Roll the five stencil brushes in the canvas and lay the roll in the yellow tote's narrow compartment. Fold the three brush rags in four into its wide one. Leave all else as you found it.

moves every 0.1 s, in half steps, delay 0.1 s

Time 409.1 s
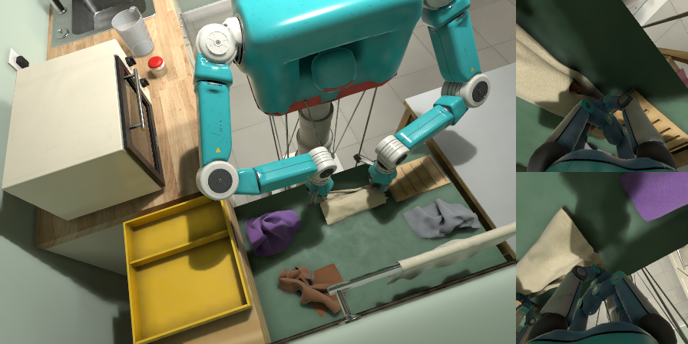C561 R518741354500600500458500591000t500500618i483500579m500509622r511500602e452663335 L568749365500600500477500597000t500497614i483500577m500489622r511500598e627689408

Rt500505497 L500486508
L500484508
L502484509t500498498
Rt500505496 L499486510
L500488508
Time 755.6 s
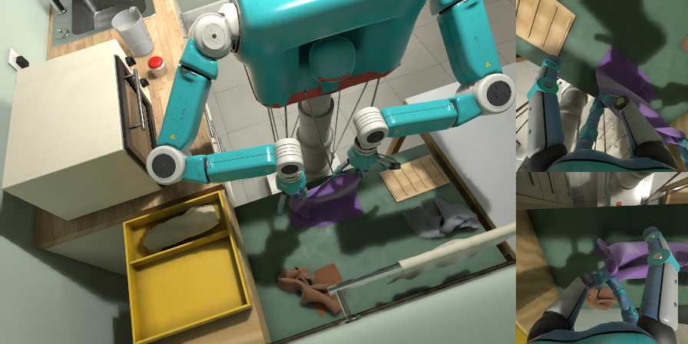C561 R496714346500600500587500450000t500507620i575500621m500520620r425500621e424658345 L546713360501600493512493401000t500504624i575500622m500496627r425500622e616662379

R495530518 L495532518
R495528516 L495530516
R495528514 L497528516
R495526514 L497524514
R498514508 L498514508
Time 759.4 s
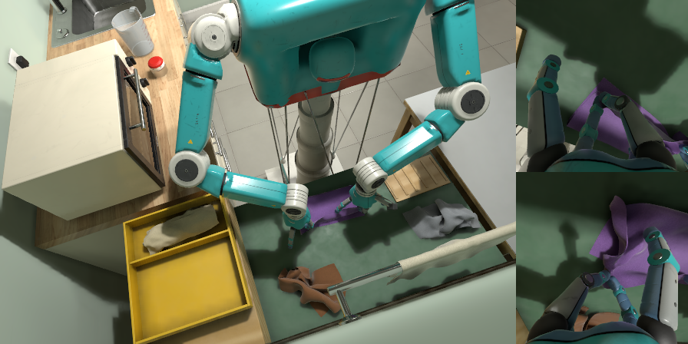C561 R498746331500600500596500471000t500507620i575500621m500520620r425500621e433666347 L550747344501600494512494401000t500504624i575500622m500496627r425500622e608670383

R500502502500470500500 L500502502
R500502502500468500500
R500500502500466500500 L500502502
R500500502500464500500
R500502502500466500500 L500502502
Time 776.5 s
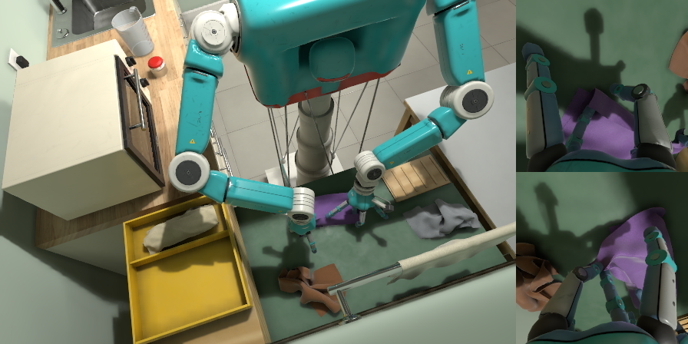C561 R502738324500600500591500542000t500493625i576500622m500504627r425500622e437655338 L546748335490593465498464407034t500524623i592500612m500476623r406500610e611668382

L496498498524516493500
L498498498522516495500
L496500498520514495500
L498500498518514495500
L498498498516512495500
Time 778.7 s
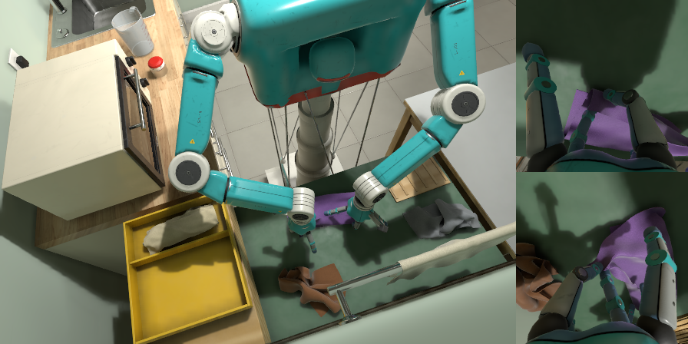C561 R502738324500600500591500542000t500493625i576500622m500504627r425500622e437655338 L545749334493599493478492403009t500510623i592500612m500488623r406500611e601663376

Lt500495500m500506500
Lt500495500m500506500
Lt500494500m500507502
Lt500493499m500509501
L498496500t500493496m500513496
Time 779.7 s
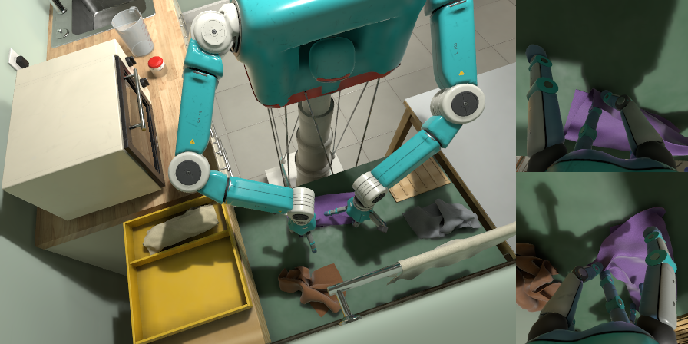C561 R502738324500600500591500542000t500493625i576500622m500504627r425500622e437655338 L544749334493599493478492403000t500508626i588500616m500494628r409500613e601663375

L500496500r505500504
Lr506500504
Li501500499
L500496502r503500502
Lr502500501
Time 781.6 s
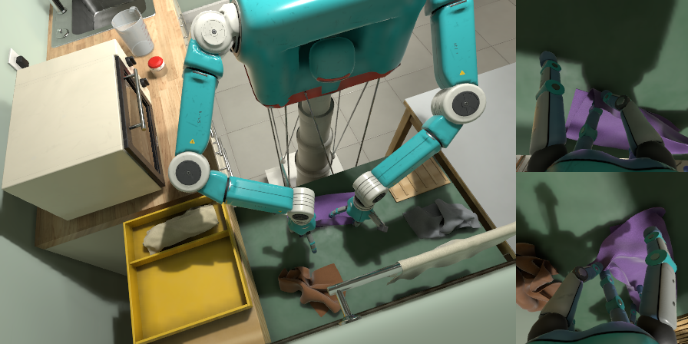C561 R502738324500600500591500542000t500493625i576500622m500504627r425500622e437655338 L544749334493599493478492403000t500507626i581500620m500494628r424500622e602662375

R498492502 L504484506
R496490504 L504480508500496498500
R494488506 L506476508502492498500
R492488508 L506472510502486498500
R492488508 L503468512502478496500
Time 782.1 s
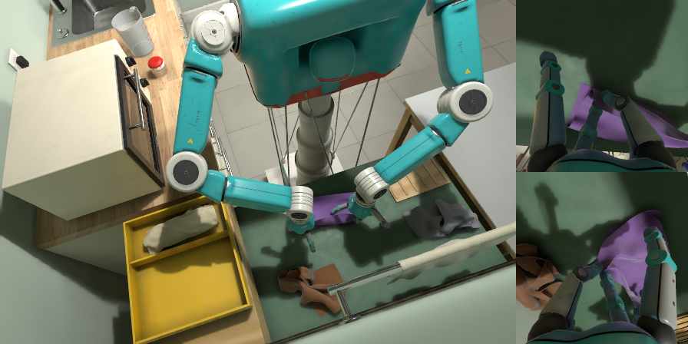C561 R501737325500600500591500542000t500493625i576500622m500504627r425500622e435654338 L546744336494600494482493402000t500507626i581500620m500494628r424500622e606660375

R490488510 L501466514504474496500
R488488509 L503466514504474496500
R488488509 L503468514504478496500
R490488508 L501470512504482496500
R492490508 L502478510502486496500
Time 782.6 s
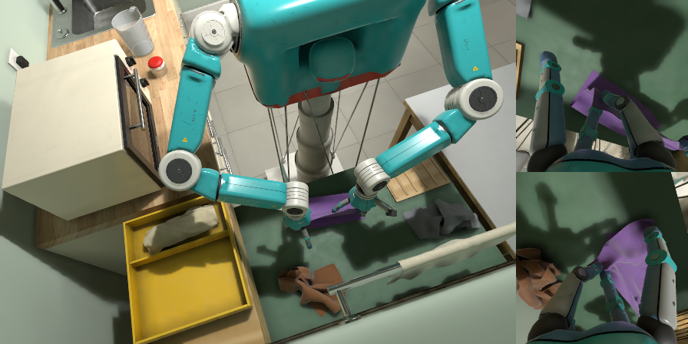C561 R498734327500600500591500542000t500492625i576500622m500504627r425500622e432652338 L547735339499600496505496400000t500507626i581500620m500494628r424500622e608658374

L502488506
hold
hold
hold
hold
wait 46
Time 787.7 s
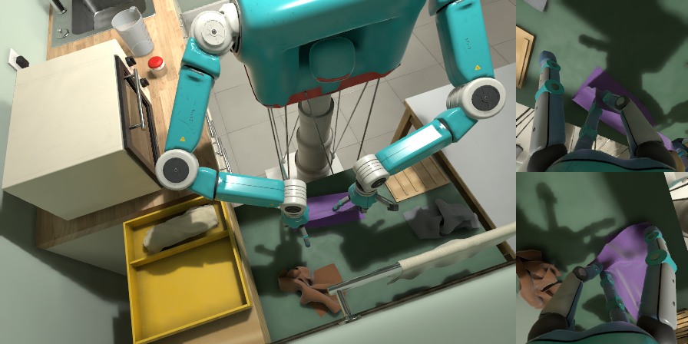C561 R497733328500600500591500542000t500493625i576500622m500504627r425500622e431652338 L547733340500600497508497400000t500507626i581500620m500494628r424500622e608658373

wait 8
R498494500 L500494502
R498482502 L500482504
R498468506 L502468508
R498460506 L504458508
R500456504 L504454506
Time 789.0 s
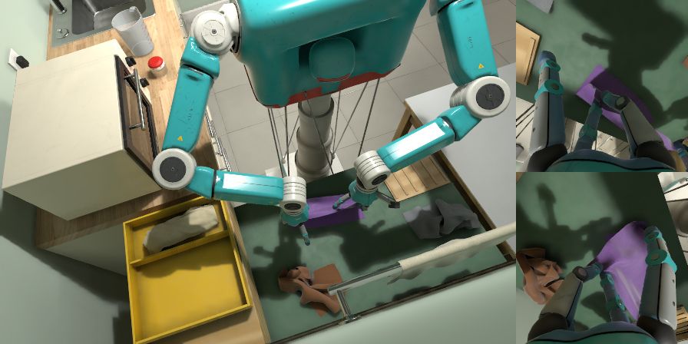C561 R497726328500600500591500542000t500493625i576500622m500504627r425500622e430650337 L547726341500600496508496400000t500507626i581500620m500494628r424500622e611655372

R500450504 L504450504
R500444502 L504446504
R500436500 L506438502
R502430494 L510430496
R507426486 L511426488502498500500
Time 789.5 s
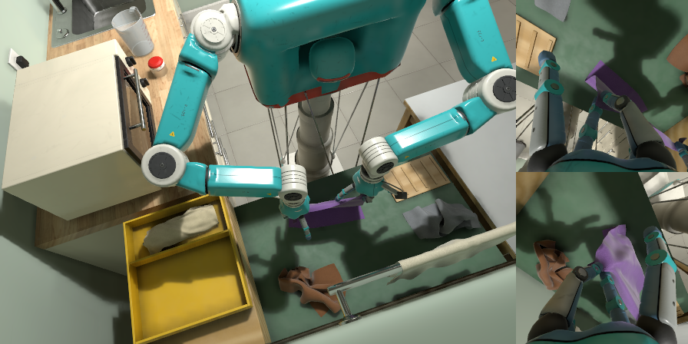C561 R498712328500600500591500542000t500493625i576500622m500504627r425500622e428642335 L548712341500600496508496400000t500507626i582500620m500494628r424500622e615648370

R509426478 L513426481
R507432474502498500500 L513432479
R505440476502496500500 L511440480500498500500
R505450478500494500500 L509450480500494500500
R505458480500494502500 L509460482500492498500
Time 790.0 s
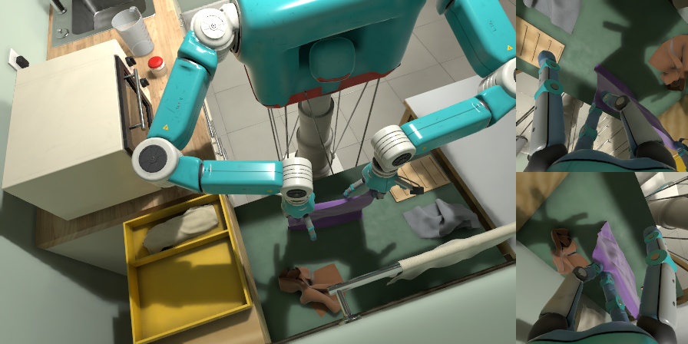C561 R501695322501600500590499544000t500493625i576500622m500504627r425500622e429633331 L551695335500600497511497401000t500507626i582500620m500494628r424500622e617639367

R503466480500494502500 L509466482500492498500
R501472482500492500500 L509472482500494500500
R501476484500492500500 L507478484500494500500
R501480486 L507484486500494500500
R500488492500496500500 L506490492
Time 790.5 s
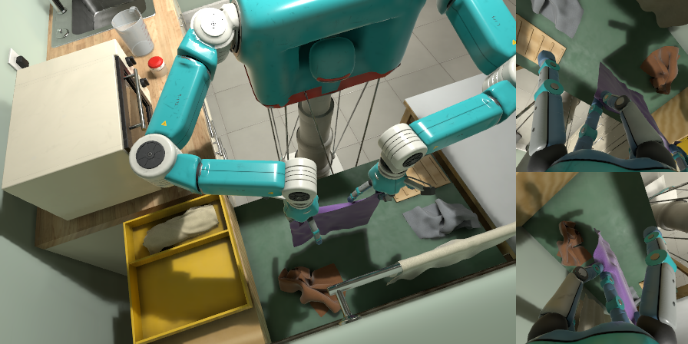C561 R502688317500600501587499549000t500493625i576500622m500504627r425500622e431629330 L552689331500600497516497401000t500506626i582500619m500494628r424500622e617635366

hold
hold
hold
hold
R496498502500500502500
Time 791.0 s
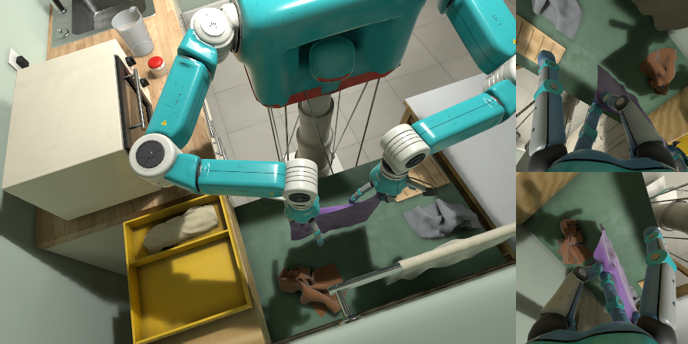C561 R502688316501600501587499550000t500493625i576500622m500504627r425500622e431629330 L553688330500600497517497401000t500506626i582500619m500494628r424500622e617635366

hold
hold
hold
hold
hold
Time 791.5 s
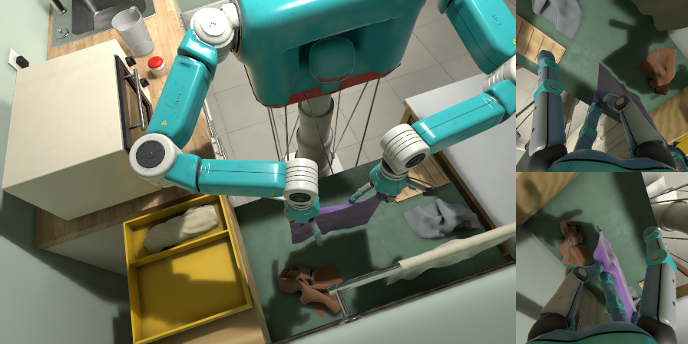C561 R502688316500600501587499550000t500493625i576500622m500504627r425500622e431628330 L553688330500600497517497401000t500506626i582500619m500494628r424500622e617635366

hold
hold
hold
hold
hold
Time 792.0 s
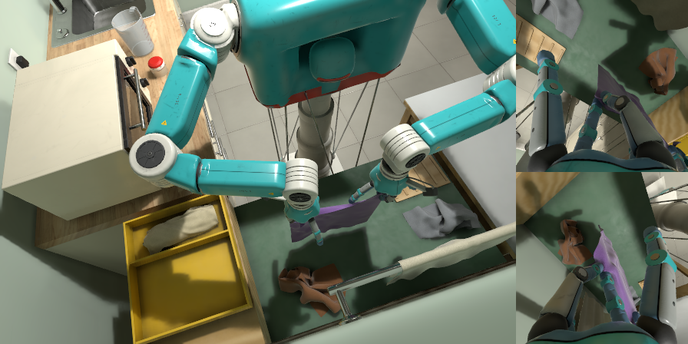C561 R502688316500600501587499550000t500493625i576500622m500504627r425500622e431628330 L553688330500600497517497401000t500506626i583500619m500493628r424500622e617635366

hold
hold
hold
hold
hold
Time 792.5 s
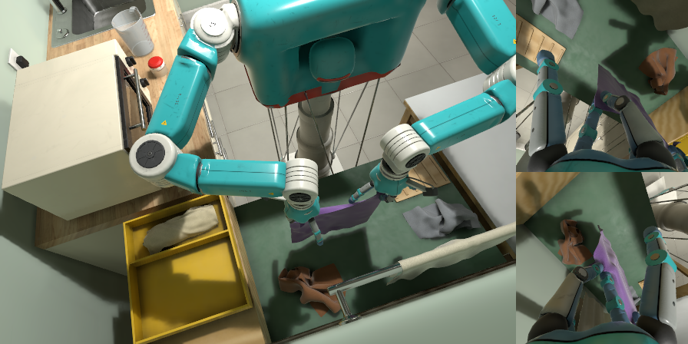C561 R502688316500600501587499550000t500493625i576500622m500504627r425500622e431628330 L553688330500600497517497401000t500506625i583500619m500493628r424500622e617635366

hold
hold
hold
hold
hold
hold
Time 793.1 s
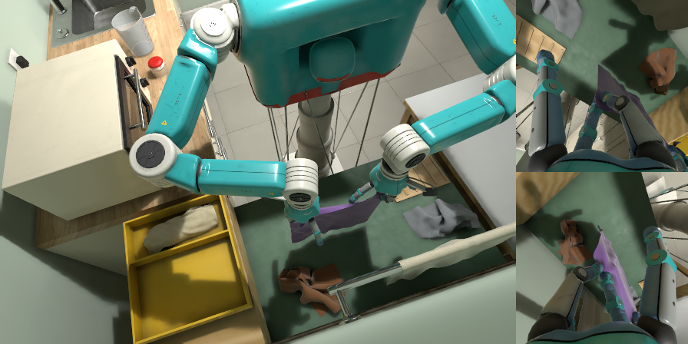C561 R502688316500600501587499550000t500493625i576500622m500504627r425500622e431628330 L553688330500600497517497401000t500506625i583500619m500493628r424500622e617635366

hold
hold
hold
hold
hold
hold
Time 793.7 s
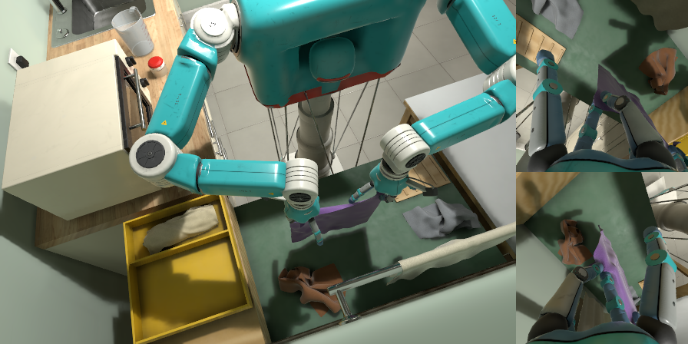C561 R502688316500600501587499550000t500493625i576500622m500504627r425500622e431628330 L553688330500600497517497401000t500506625i583500619m500493628r424500622e617635366

hold
hold
hold
hold
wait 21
R498504502 L502504502
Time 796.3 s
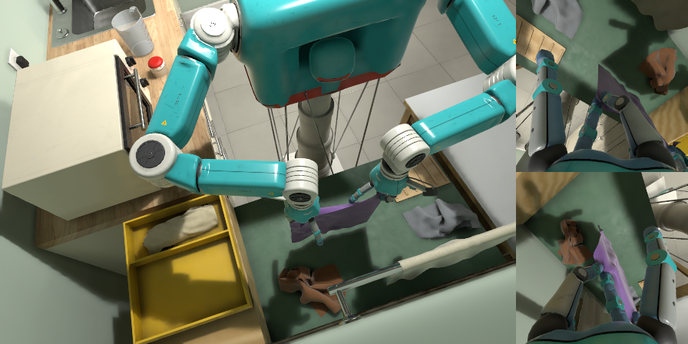C561 R502688316500600501587499550000t500493625i576500622m500504627r425500622e431628330 L553688330500600497517497401000t500506625i583500619m500493628r424500622e617635366

R498512506 L500510504
R498514508 L498514508
R496514510 L498514510
R495516514 L497516514
R495518516 L497518518
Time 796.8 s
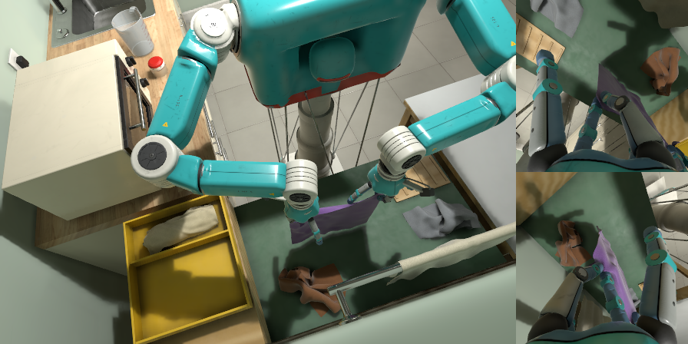C561 R502692318500600501587500550000t500493625i576500622m500504627r425500622e431631330 L552692332500600497517497401000t500506625i583500619m500493628r424500622e617637366

R493520522 L495518522
R493520528 L493520526
R490522534 L490522534
R488526538 L490524538
R488530540 L490530540
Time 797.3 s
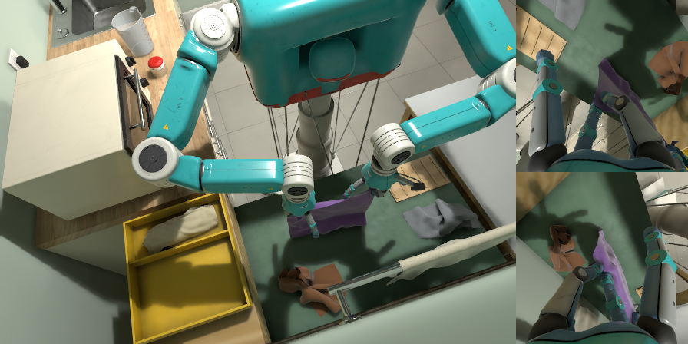C561 R500698326500600500587500550000t500493625i576500622m500504627r425500622e429635332 L550698339500600497517497402000t500506625i583500619m500493628r424500622e617641368

R488534540 L490536542
R488538540 L490540540
R488542540e492522510 L490542540
R488542538 L490542538500500498500
R490540534 L492540534
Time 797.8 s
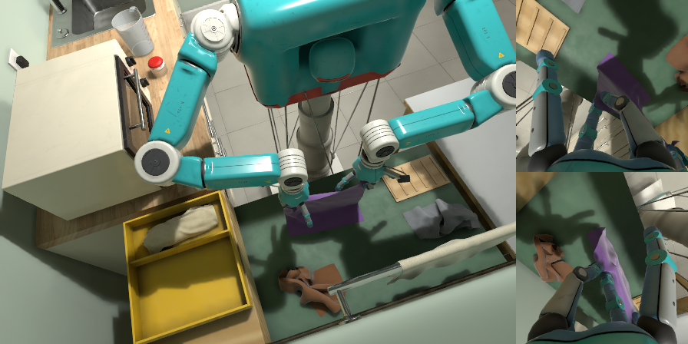C561 R497709336500600501587500550000t500493625i576500622m500504627r425500622e426641335 L547709349501600497517497401000t500506625i583500619m500493628r424500622e617649371

R491538530 L493538530
R493536526 L495538528
R493534524 L495534522
R493532522 L497532522
R493530520 L497530518
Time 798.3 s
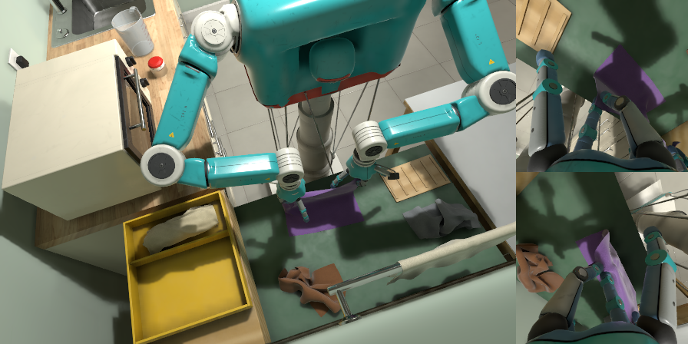C561 R496719342500600501587500550000t500493625i576500622m500504627r425500622e426647338 L546719356501600497517497401000t500506625i583500619m500493628r424500622e615655373

R495526516 L497526516
R496516510 L498516510
L500506506
hold
hold
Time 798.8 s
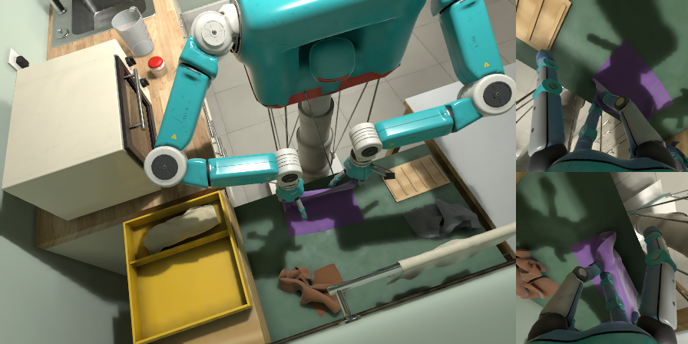C561 R495723344500600501587500550000t500493625i576500622m500504627r425500622e425650339 L545723358501600497517497402000t500506625i583500619m500493628r424500622e615657375

hold
hold
hold
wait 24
R500508494 L502506494
R501516488 L505514488
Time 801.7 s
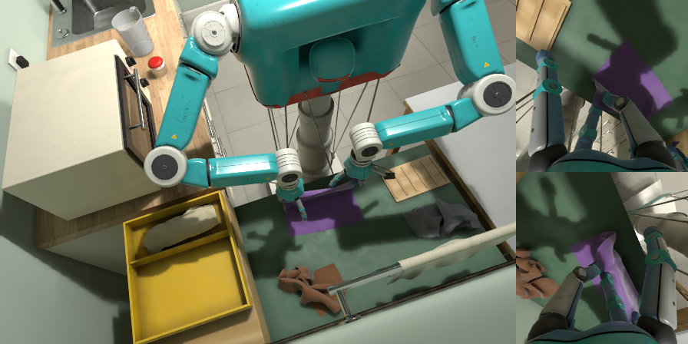C561 R495724343500600501587500550000t500493625i576500622m500504627r425500622e426650339 L545724357501600497517497402000t500506625i583500619m500493628r424500622e615657375

R501520486 L505520484
R503522484 L505522482
R503524482 L507524482
R503528480 L507526478502500500500
R503532478 L507528474506500500500
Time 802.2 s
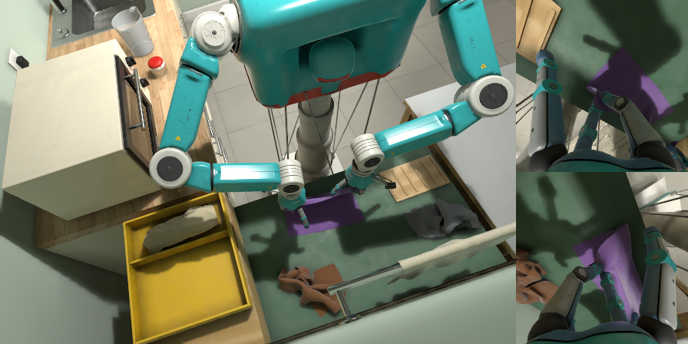C561 R496730339500600501587500550000t500493625i576500622m500504627r425500622e428652339 L546730352501600498517498401000t500506625i583500619m500493628r424500622e613658375

R501534476 L507532472508500502500
R503534476 L509534472510500502500
R503534478 L509532474510500500500
R501532482498504500500 L507528478510500500500
R499528486498506500500 L507524480508498502500
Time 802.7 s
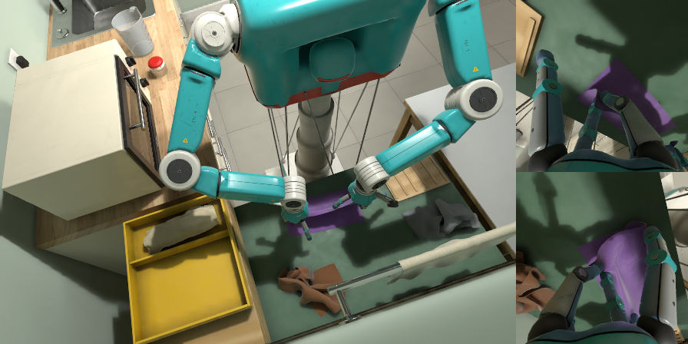C561 R498740332500600500587500549000t500493625i576500622m500504627r425500622e432656340 L548739344499600507517507402000t500506625i583500619m500493628r424500622e607661375

R499524488500508500500 L505522484506498502500
R500522490500510502500 L507518488504500500500
R500520492500510502500 L504516490504500500500
R498516494500508500500 L504514492504500500500
R498512496500506500500 L504510494504500500500
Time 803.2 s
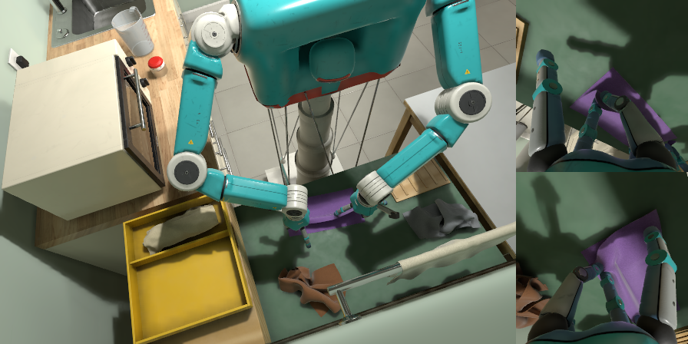C561 R498746329500600501591500541000t500493625i576500622m500504627r425500622e434660341 L549744341498599512517513402000t500506625i583500619m500493628r424500622e603662375

R498510496500506500500 L502508496504500500500
R498506498
hold
hold
hold
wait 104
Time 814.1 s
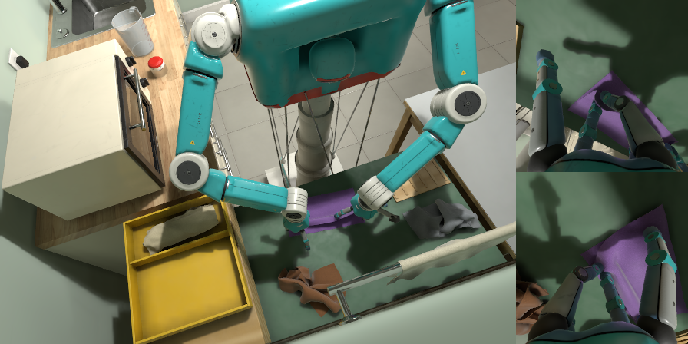C561 R498747329500600501592499539000t500493625i576500622m500504627r425500622e435661342 L549745340497599514517514403000t500506625i583500619m500493628r424500622e601663375

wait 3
R496504500 L500500500
R496508500
R496510502 L498500498
R496510502 L498502498
R496506502
hold
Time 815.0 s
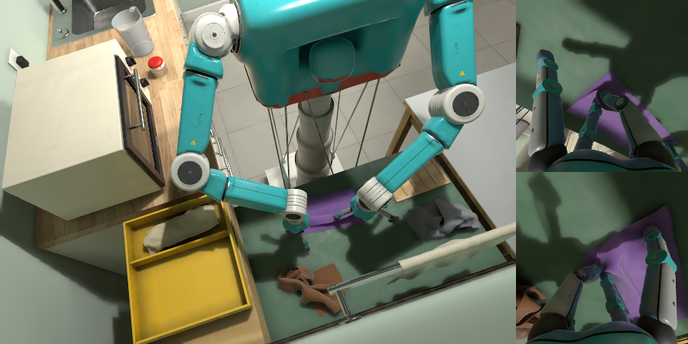C561 R498750329500600501592500539000t500493625i576500622m500504627r425500622e435662342 L548746339497599514517514403000t500506625i583500619m500493628r424500622e600663375

R498500502
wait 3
Rt500519487i501500500m500471481r499500499 Lt500479485i503500498m500535477r499500499
Rt500508493i508500496m500486491r492500496 Lt500491492i504500497m500518489r492500496
Rt500490498i513500492m500509498r485500491 Lt500509497i509500493m500496495r486500492
Rt500483499i517500489m500518497r481500488 Lt500517498i508500494m500483495r486500491
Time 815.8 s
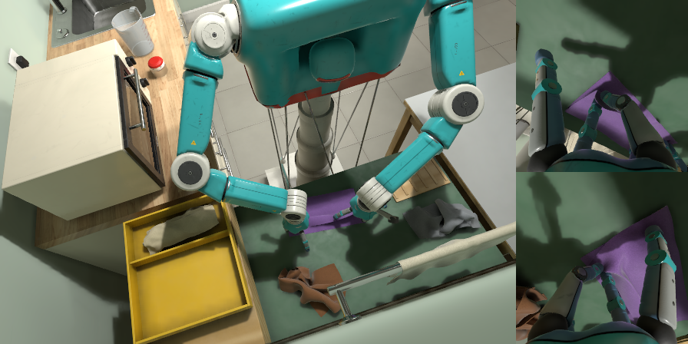C561 R498750329500600501592500539000t500493623i581500619m500506627r419500619e435662342 L548746339497599514517514403000t500507624i585500618m500494627r418500619e600663375

Rt500482499i514500490m500523497r485500489 Lt500519499m500479496r489500492
Rt500488500i510500493m500518497r491500493 Lt500514500i506500495m500481498r490500492
Rt500496500m500509499 Lt500505500m500491500r494500496
Rm500502499r497500497 Lr496500497
Rr497500497 Lt500499501i504500497r498500499
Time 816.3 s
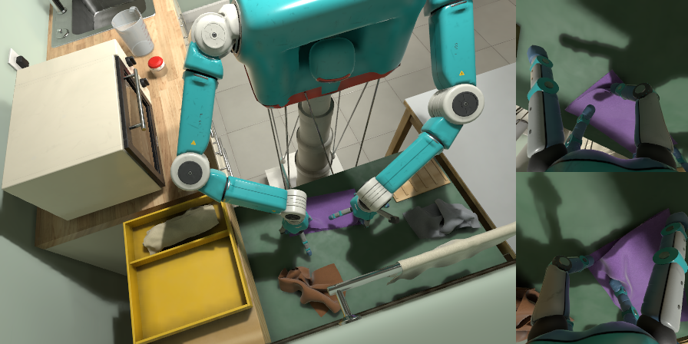C561 R497750329500600501592500539036t500476623i596500609m500525623r406500610e435662342 L548746339498599514517514402036t500525623i589500615m500476623r404500609e600663375

Rm500499500
Lt500499500
Rr498500498 Li503500497
Li503500497
Rr497500497 Li503500497
Rr497500497 Li505500496
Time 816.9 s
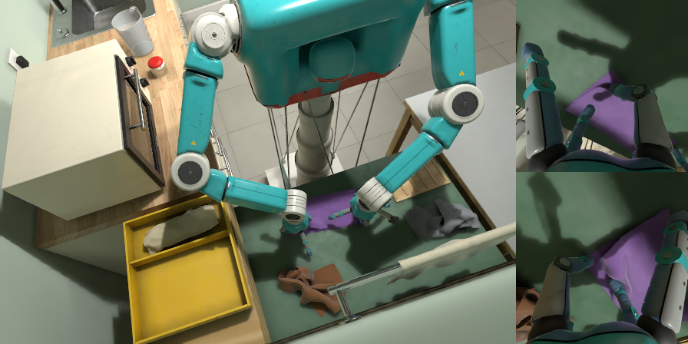C561 R497750329500600501592500539035t500476623i596500609m500524623r406500610e435662342 L548746340498599514517514402034t500524623i591500613m500476623r404500609e600663375

hold
hold
R498494500 L502498492
R498492500 L505500484
R498490500 L505500482
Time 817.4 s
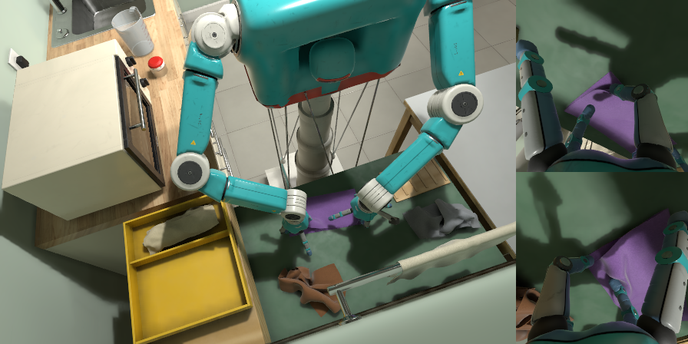C561 R497749329500600501592500539035t500476623i596500609m500524623r406500610e435661342 L549746337498599514517514402034t500524623i596500609m500476623r404500609e599663375

R498486500 L505498482
R498482500 L505498482
R498480500 L507498482
R500476502 L507496484
R504470504 L507490488
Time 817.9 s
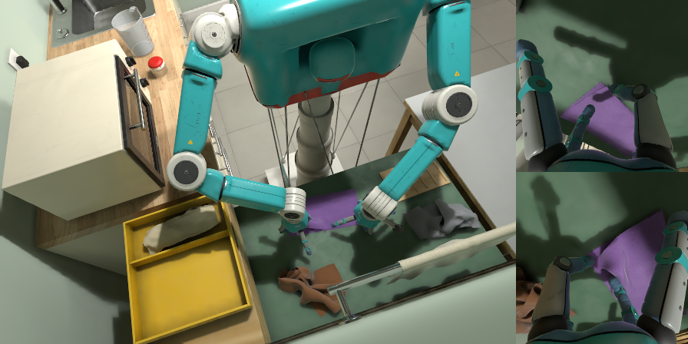C561 R497745328500600501592500539035t500476623i596500609m500524623r406500610e433659341 L550747332498599514517514403034t500524623i596500609m500476623r404500609e595662374

R514462511 L510476492
R521458515 L514462495
R527460519500504500500 L518456499496502500500
R529464521500506500500 L522456505494506500500
R531470523500510500500 L528460509490510500500
